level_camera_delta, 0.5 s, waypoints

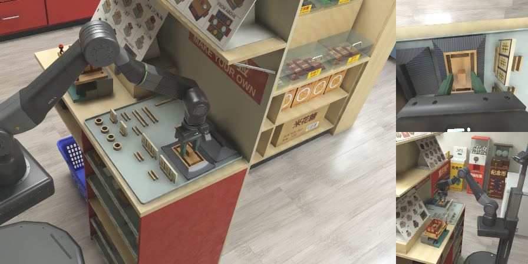R 108 1127 1064, 0 100 0, -81 0 -58, 42. Base. Camera 1179, 9 69 72, 99 -12 0

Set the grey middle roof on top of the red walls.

R500503500501500499460
